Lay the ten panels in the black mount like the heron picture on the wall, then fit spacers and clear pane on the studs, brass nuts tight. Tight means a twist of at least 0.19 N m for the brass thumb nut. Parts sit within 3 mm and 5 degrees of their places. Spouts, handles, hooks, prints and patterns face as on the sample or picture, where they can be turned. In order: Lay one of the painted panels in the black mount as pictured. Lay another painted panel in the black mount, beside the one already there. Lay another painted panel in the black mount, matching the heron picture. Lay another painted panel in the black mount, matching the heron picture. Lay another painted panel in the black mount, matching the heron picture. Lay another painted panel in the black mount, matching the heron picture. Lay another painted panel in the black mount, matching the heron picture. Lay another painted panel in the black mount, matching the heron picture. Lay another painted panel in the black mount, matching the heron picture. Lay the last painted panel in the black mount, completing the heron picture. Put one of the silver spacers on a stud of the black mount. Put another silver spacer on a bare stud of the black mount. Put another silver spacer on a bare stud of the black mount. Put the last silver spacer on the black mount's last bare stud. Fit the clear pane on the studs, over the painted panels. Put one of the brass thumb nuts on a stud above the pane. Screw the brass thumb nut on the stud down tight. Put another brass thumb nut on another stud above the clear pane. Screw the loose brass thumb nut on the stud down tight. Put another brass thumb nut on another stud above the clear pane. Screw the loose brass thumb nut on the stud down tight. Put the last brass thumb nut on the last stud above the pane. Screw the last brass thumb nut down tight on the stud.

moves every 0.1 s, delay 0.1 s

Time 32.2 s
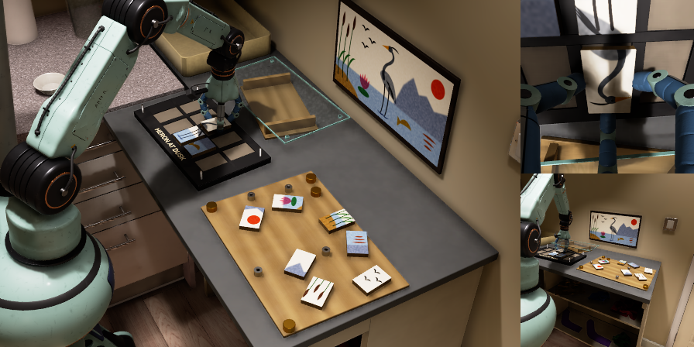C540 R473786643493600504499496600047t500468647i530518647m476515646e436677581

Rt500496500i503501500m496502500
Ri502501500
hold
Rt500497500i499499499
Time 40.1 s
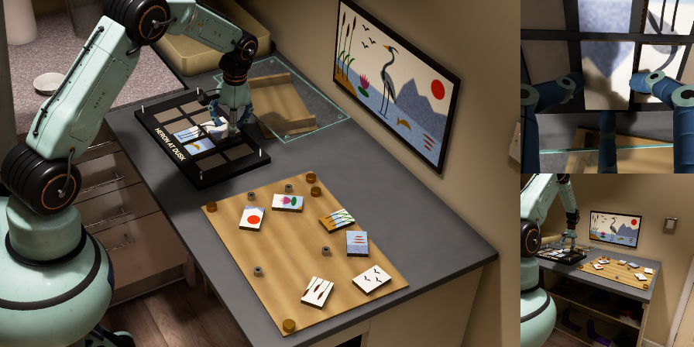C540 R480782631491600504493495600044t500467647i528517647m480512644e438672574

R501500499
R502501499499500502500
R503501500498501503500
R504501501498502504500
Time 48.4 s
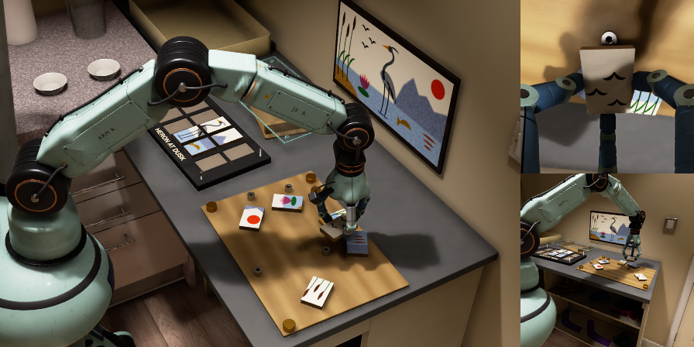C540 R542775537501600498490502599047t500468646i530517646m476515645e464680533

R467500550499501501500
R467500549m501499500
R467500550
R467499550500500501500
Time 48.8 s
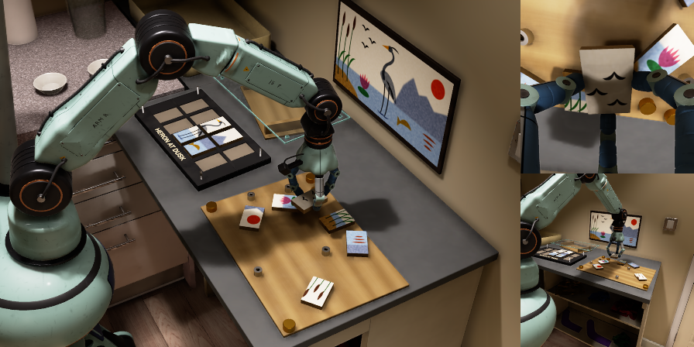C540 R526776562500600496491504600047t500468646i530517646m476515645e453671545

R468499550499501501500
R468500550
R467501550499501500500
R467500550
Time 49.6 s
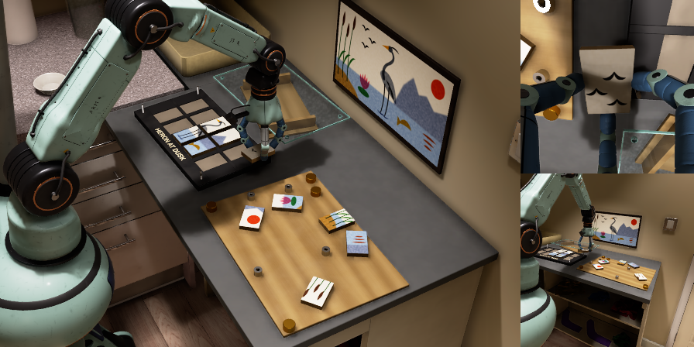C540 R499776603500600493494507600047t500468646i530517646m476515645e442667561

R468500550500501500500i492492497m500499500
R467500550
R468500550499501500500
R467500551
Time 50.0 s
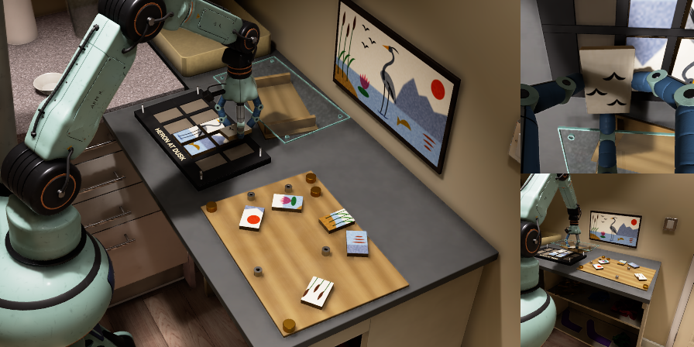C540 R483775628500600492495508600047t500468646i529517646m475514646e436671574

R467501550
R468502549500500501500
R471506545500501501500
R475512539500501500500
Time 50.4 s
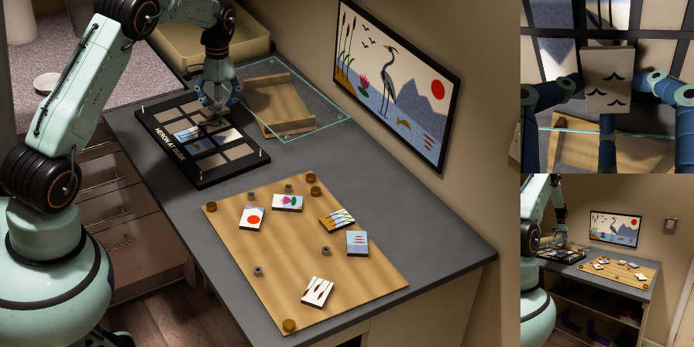C540 R471776647500600491496509599047t500468646i529517646m475514646e432676583

R484516525
R493516510
R499509501
hold
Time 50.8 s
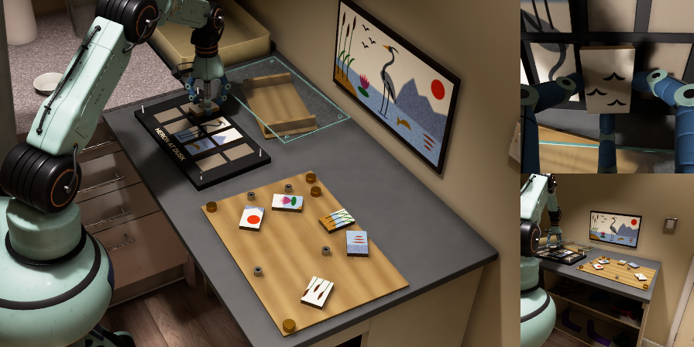C540 R465782656500600490496510599047t500468646i529517646m475514646e430683591

hold
R500500500
R500501500
R500505500500501501500
R500509500501502501500
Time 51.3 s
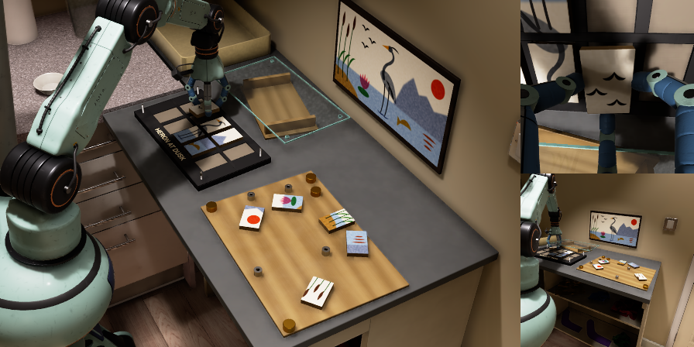C540 R465783656500600491496509600047t500468646i529517646m475514646e430683592

R500509500
R500506500
R500504500
R500502501
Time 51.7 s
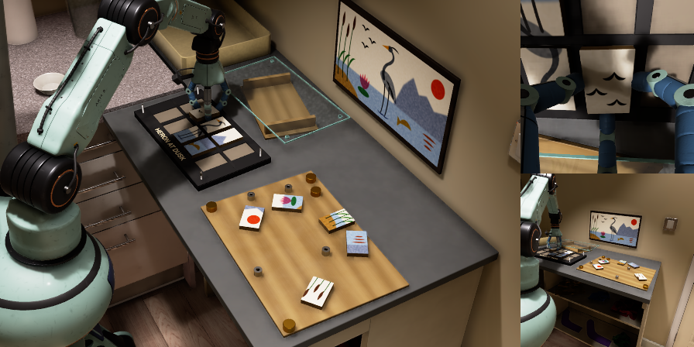C540 R465786656499600492498508600047t500468646i529517646m475514646e431684592

hold
R501500502
hold
hold
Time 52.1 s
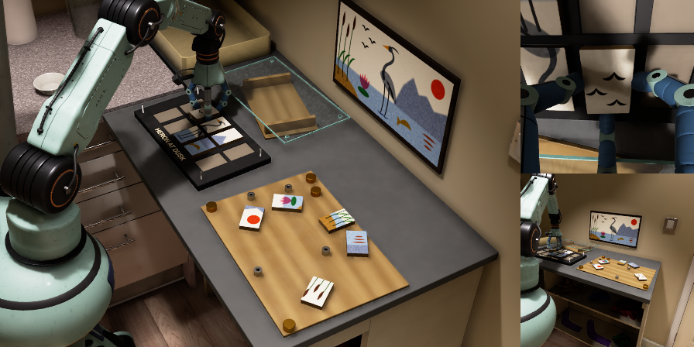C540 R465786656499600492498508600047t500468646i529517646m475514645e431685593

hold
Rt500504499i496496499
Rt500499500i500499500
Rt500498500i502501500m498501500
Rt500498500
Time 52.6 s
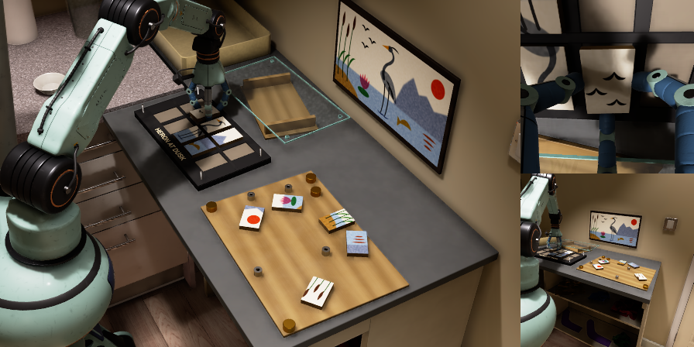C540 R465786656499600492498508600049t500466646i530517646m475514645e431685593

hold
hold
R500496500501500500500i499499500
R501488499502500500500
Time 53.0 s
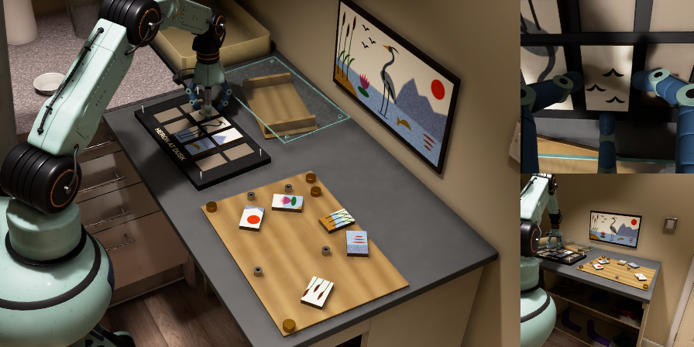C540 R465786656499600492498508600052t500465646i531518646m474515645e431684592

R507479491504498499500m496502501
R517473477506495499500i500500501
R526478464505492499500t500499500m496502501
R533489455503490500500
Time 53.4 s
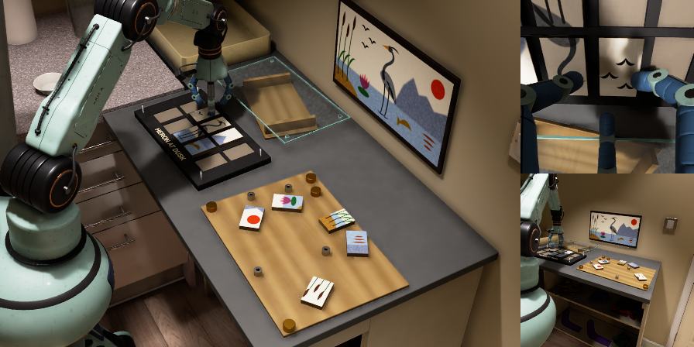C540 R470777650500600499493501600053t500465646i530517647m471517646e432674582

R537497451501488500500m499501500
R538500449499488500500m499501500
R538500449499488500500
R538500449500488500500
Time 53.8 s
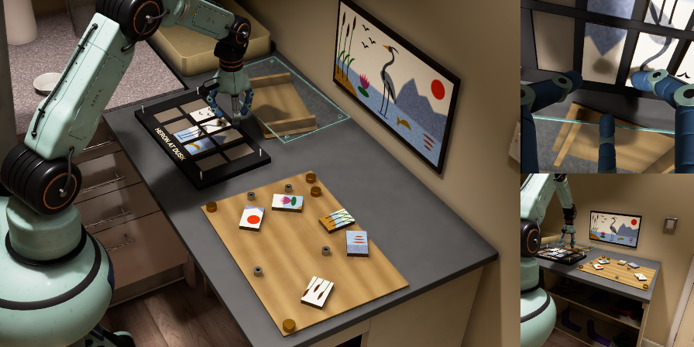C540 R486776628500600500476500597055t500464646i531518647m469518646e437669570

R538500450500488500500
R537500450499488500500
R537500450499488500500
R537500450500489499500
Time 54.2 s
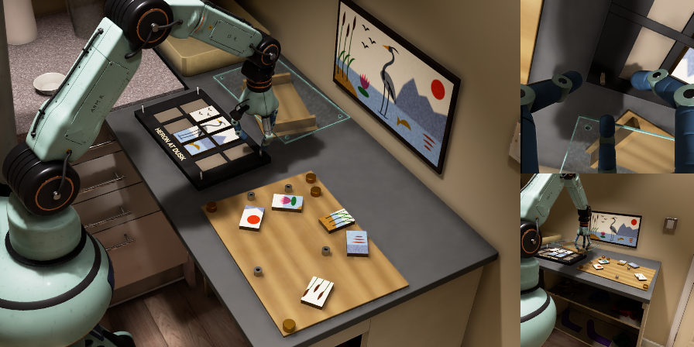C540 R502776606499600500458500591056t500464646i531518647m469518646e443669561

R538500450500489499500
R538500450499488500500
R538501449499488500500
R537501450500488499500
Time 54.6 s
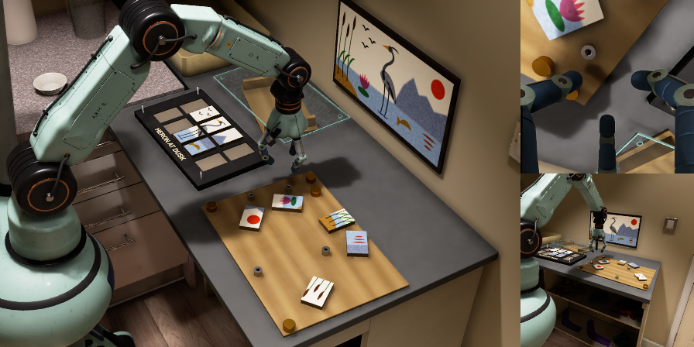C540 R519775584499600500443500582056t500464646i531518647m469518646e451671552

R537500450500488499500
R538499450499488500500
R538500450499488500500
R538501450500488499500
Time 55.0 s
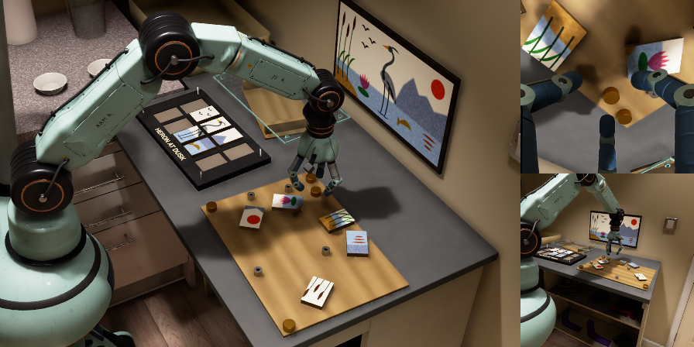C540 R533775564500600500431500572056t500464646i531518647m469518646e458676545

R536503451500489499500
R534507453500489499500
R527511465500491499500
R515515481
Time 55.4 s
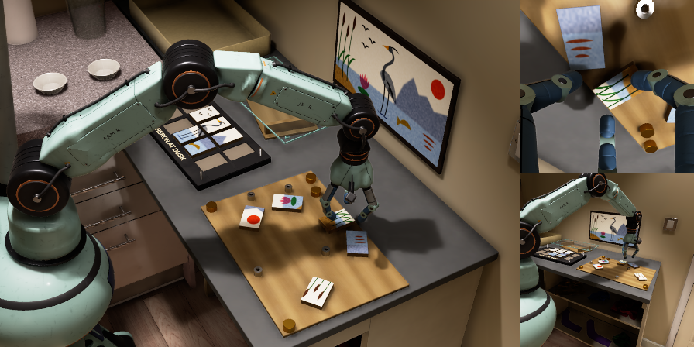C540 R550777541500600501418500557056t500464646i531518647m469518646e469689534

R505513493499499500500
R501507499
hold
R500500500500500499500
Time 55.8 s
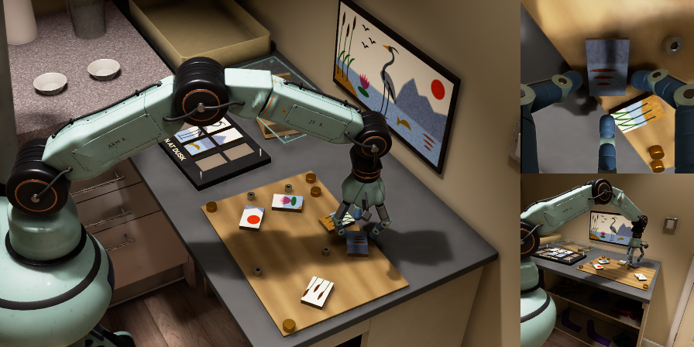C540 R553782538500600500417500555056t500464646i531518647m469518646e471692534

hold
hold
R499507501t500498500i502501499m498501500
R499514501500499500500
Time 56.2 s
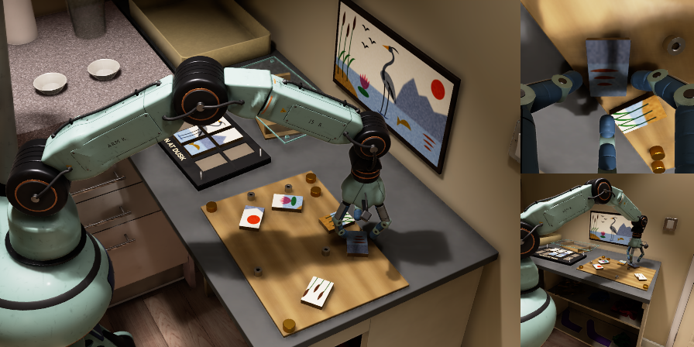C540 R553782538501600500417500555056t500464646i531518647m469518646e471691534

R499517500i502501500
R500515500
R500509500
hold
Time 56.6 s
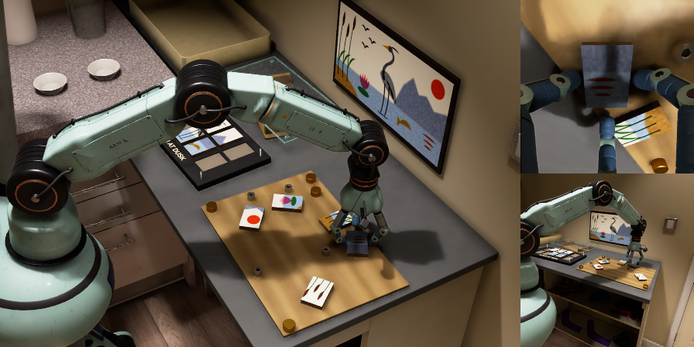C540 R553788538500600500416500555060t500462646i533519647m467519647e472693534

hold
hold
Rt500511500i489494500m510494500
hold
Rt500512500i489494500m510494500
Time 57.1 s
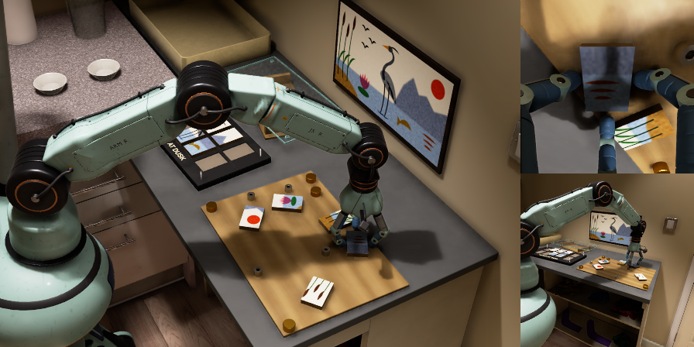C540 R553789538500600500416500555051t500466647i529517647m471517647e472694534

Rt500501499i497496498m501500499
Rt500504498i493492496m503499498
Rt500506497i491491495m504498497
Ri492492496
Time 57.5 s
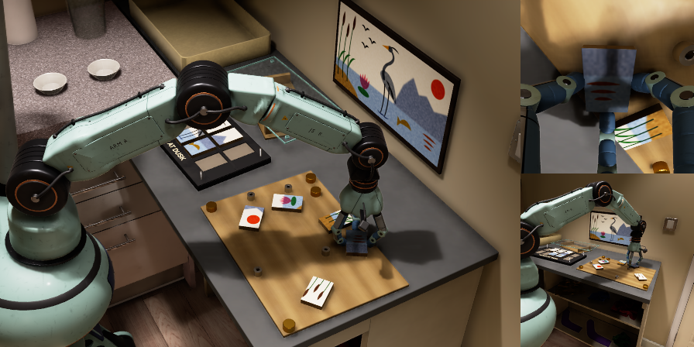C540 R553789538500600500416500555047t500467647i527518647m476514646e472694534

Ri493492497
Rm503499499
hold
hold
R500492500i494491497
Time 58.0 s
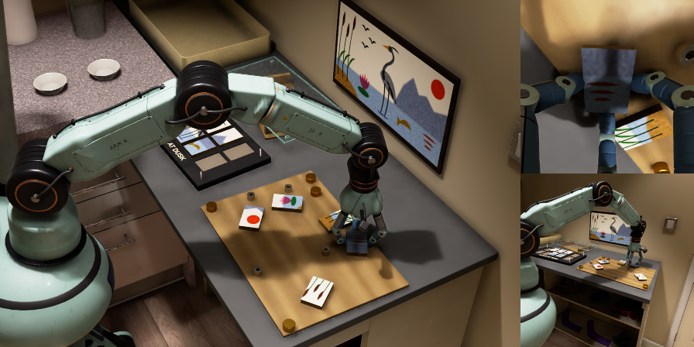C540 R553789538500600500416500555046t500467647i527518647m476514645e472694534

R499482501500502501500
R493470505500510501500
R485465512500520500500
R476476518499531500500
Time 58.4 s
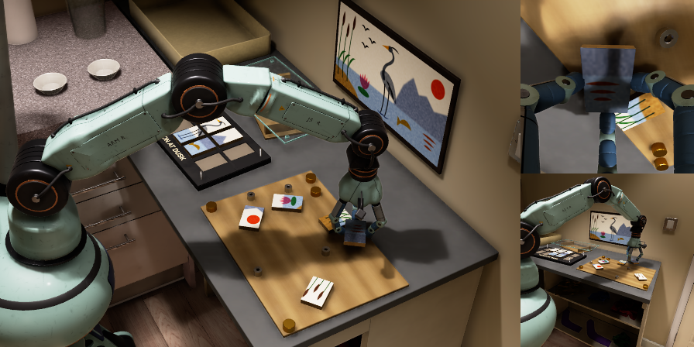C540 R549777540500600500426500567046t500467647i528517647m476514645e468686535

R470492522499539500500i493491497m501499500
R469499524499543500500
R468499524498543500500
R468500524498543501500
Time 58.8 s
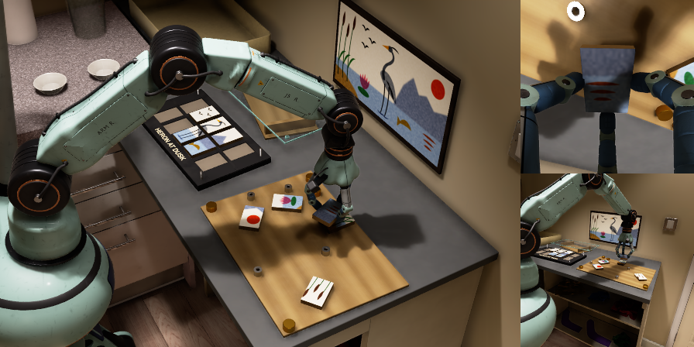C540 R536775550500600498478502597047t500467647i528517647m476514645e459675540

R468500524499543501500
R468500524499543501500
R469500524499543501500
R469500524499543501500
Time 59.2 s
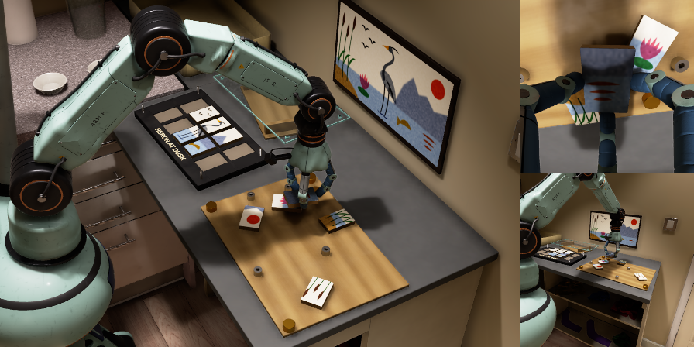C540 R522776561498600497541503591047t500467647i528517647m476514645e451669544

R468499524499543501500
R468499523499544501500
R469500523500543501500
R469500523500542502500
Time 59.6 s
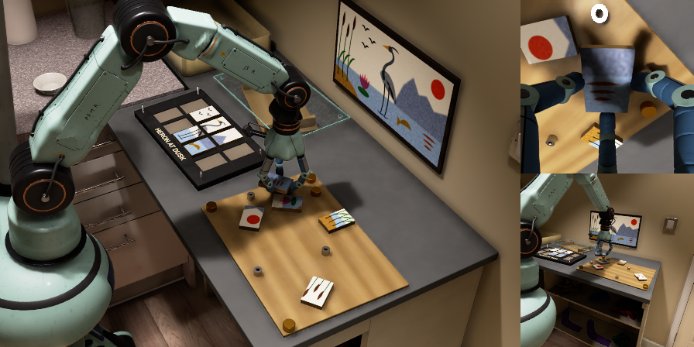C540 R510775570496600498584504554047t500467647i528517647m476514645e446665547

R468500524500543502500
R469500523500543501500
R468499523500544501500
R468499523501543501500
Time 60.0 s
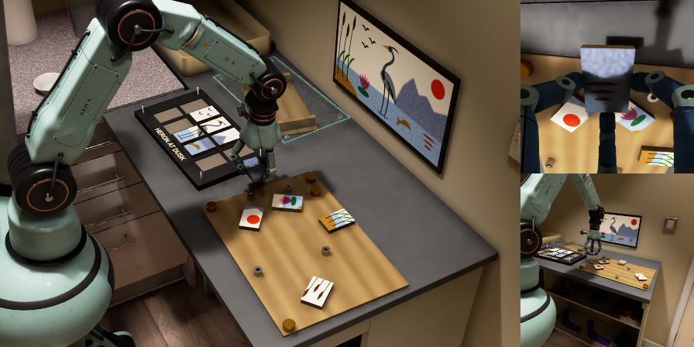C540 R494776582494600502599506485047t500467647i528517647m476514645e437660549

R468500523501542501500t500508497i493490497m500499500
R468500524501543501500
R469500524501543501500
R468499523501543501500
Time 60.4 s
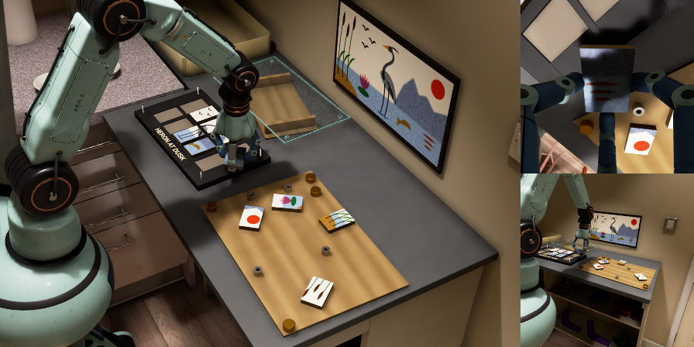C540 R480775592496600507570507429047t500467646i528517647m476514646e429656551

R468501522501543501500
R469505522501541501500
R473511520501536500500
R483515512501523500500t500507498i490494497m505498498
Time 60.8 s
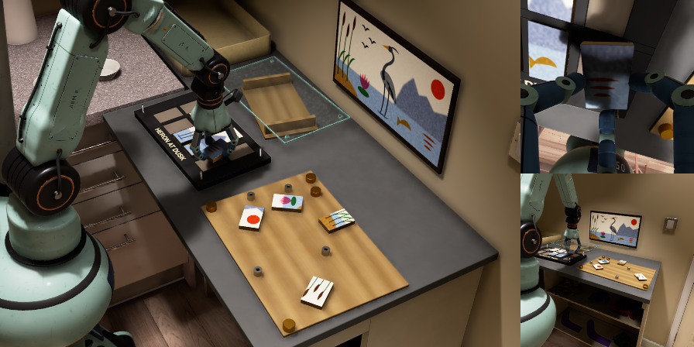C540 R467778602501600509517509402037t500473644i524509645m476513646e424654553

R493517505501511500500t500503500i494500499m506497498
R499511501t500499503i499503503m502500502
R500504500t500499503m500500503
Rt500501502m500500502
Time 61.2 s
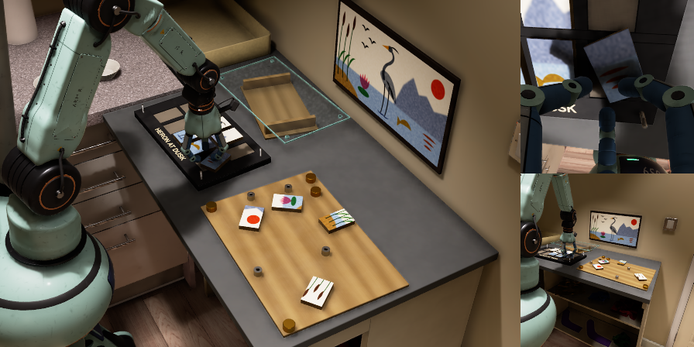C540 R466783603502599510507510401033t500474646i520511646m479512646e425655555

Rt500501500i499500500
R500496500499500500500t500498500i501501500m499501500
R501491501496499501500t500493500i506504500m493504500
R503485500494493501500t500489500i512507500m489506500
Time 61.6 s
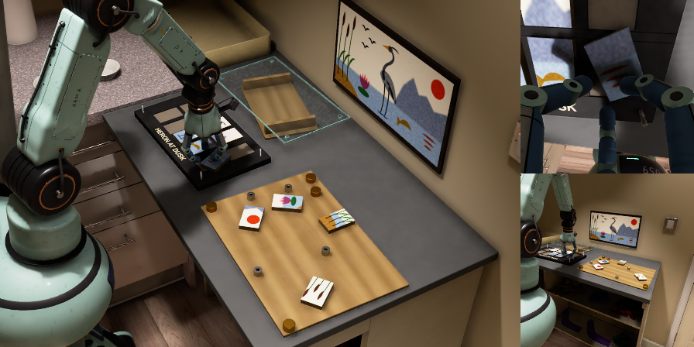C540 R466781603501600507508507401037t500472647i522512647m478513647e424655555

R506482499493485501500t500490500i511507500m489506500
R508488498495479500500
R508499497498476500500
R506506497499481500500
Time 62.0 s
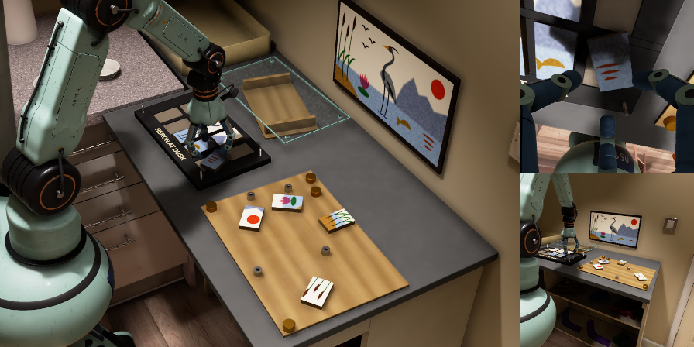C540 R468776602500600500536500407059t500462647i532519647m467519647e425655555

R504509498499489499500
R502507499
hold
R500501500
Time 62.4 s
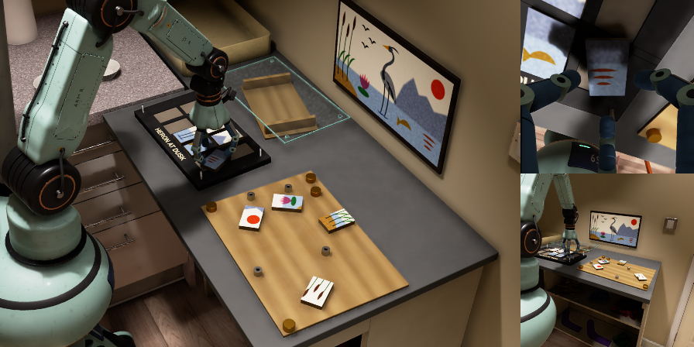C540 R470779602501600499545499411060t500462647i533519647m467519647e426656556

hold
hold
R500505500501500500500
R501512500
R501517500501500500500
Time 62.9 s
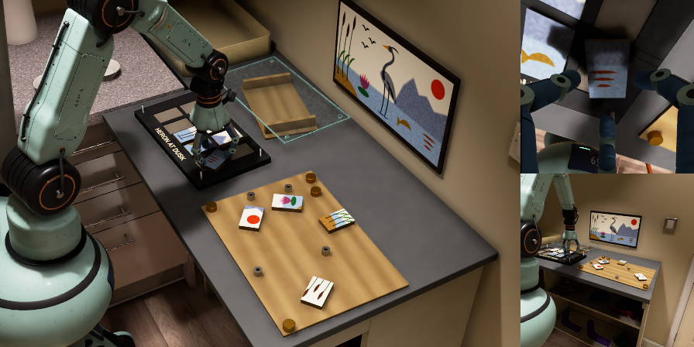C540 R470781602501600500545500411060t500462647i533519647m467519647e427657557

R500517500
R500512500
hold
R500501500501499500500
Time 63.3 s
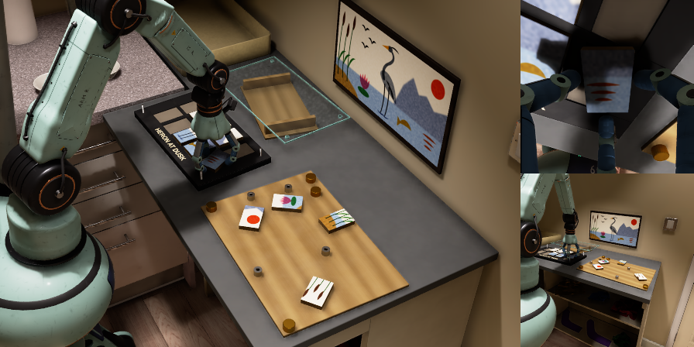C540 R470786602501600501545500411060t500462647i533519647m467518647e429659559

Rm500502500
hold
hold
hold
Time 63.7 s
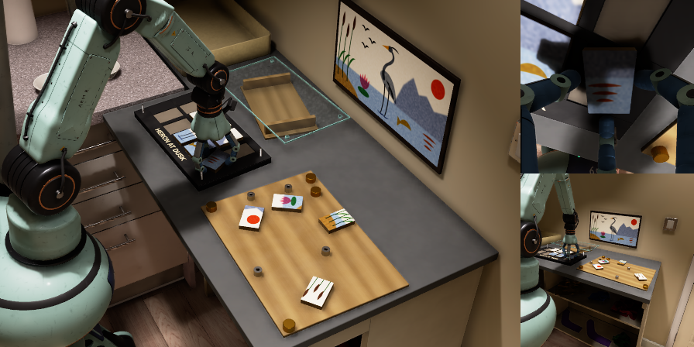C540 R470786602501600501546501411060t500462647i533519647m467518647e430659559

Rt500511500i491494500m510495500
Rt500513500i489494500m511494500
Rt500513500i489493500m511494500
Rt500502498i496496498m501499499
Rt500505497i492493496m505497497
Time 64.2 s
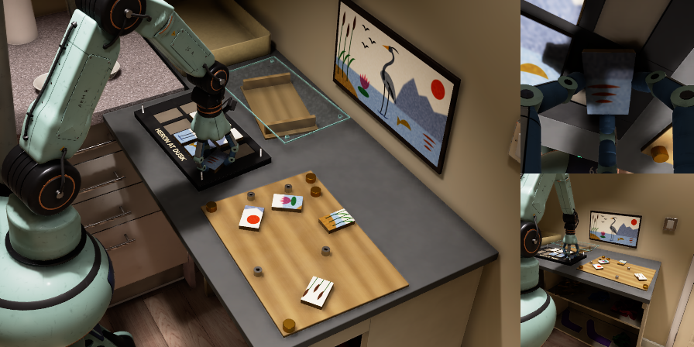C540 R470786602501600502546501411048t500468648i529518648m473516648e429659559

Rt500506496i491492495m506496496
Ri492493496m506497497
Rm506498498
hold
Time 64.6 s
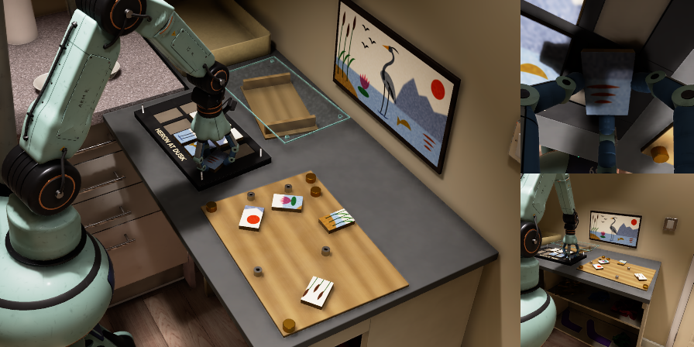C540 R470786602501600502546501411048t500467646i528517647m474515646e430659559

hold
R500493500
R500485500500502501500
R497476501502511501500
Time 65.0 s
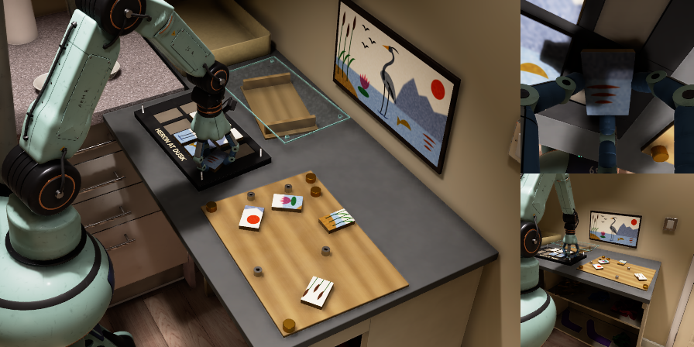C540 R470785602501600502546501411048t500468646i529517646m474515646e429659559

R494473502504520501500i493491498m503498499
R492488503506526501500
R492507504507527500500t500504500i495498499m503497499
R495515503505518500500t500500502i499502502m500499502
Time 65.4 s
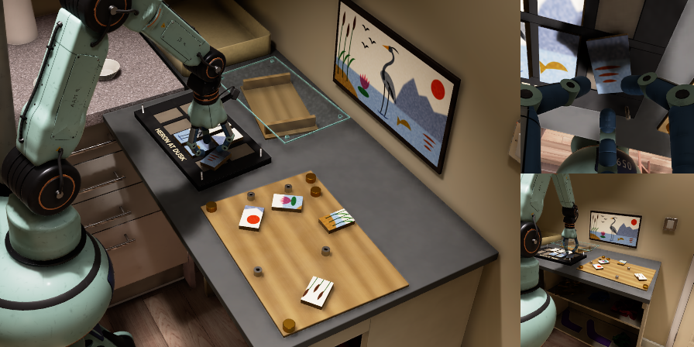C540 R467778603501600509516509402034t500474644i521510644m479513645e424654554

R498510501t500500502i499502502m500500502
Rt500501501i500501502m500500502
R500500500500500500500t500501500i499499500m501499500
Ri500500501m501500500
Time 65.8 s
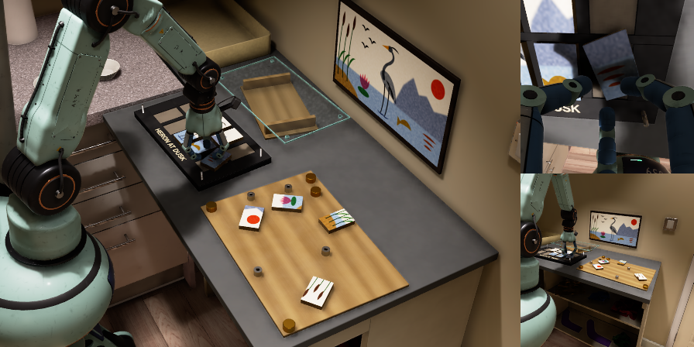C540 R466781604502599512505512401032t500475646i520512646m480512646e424655554

Rt500501500i498499499m503499499
R501500500500499500500t500502500i497498499m503498499
R502499499498495500500t500497500i502501500m498501500
R503498499496489500500t500491501i510505501m490505501
R506497499494481500500t500487501i513508501m487508501
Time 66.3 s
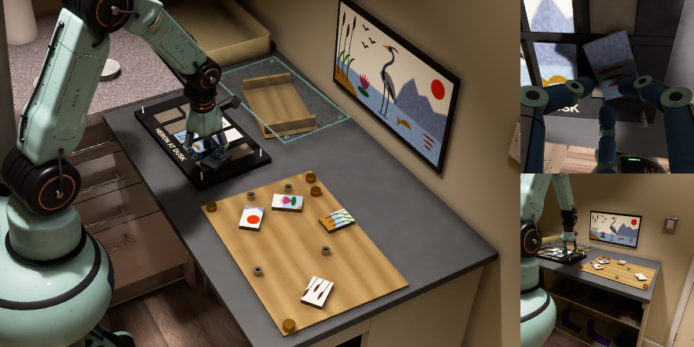C540 R467781603502599511508510401029t500476646i518511646m481511646e425655554

R507496498493477500500i511506500
R506497498494482500500t500495500m494504500
R503498499496488500500
R501499500i501501500
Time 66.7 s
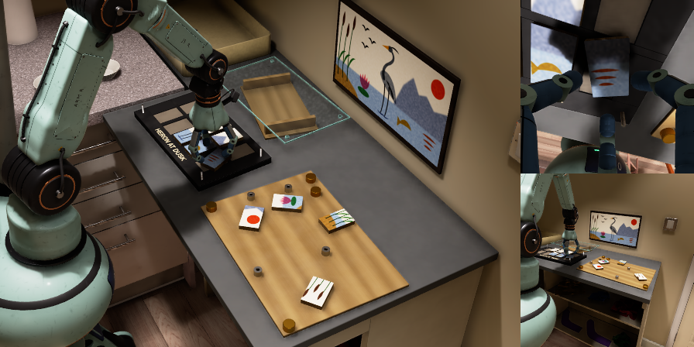C540 R469779603500600502535502406056t500463647i531518646m469518647e426656557

hold
hold
R501507500
R501515500
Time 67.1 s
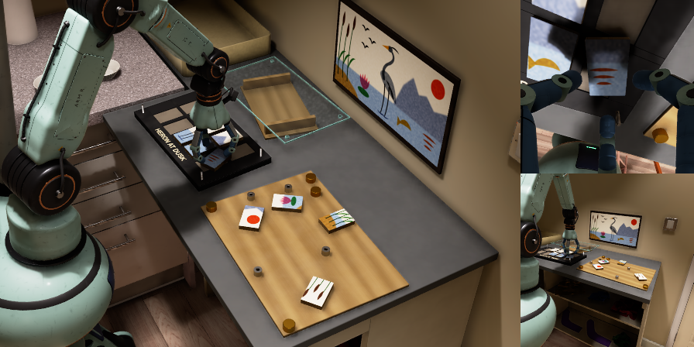C540 R469779602500600500540500408058t500463647i532518646m468519647e427657557

R500517500
R500516500
R500510499
hold
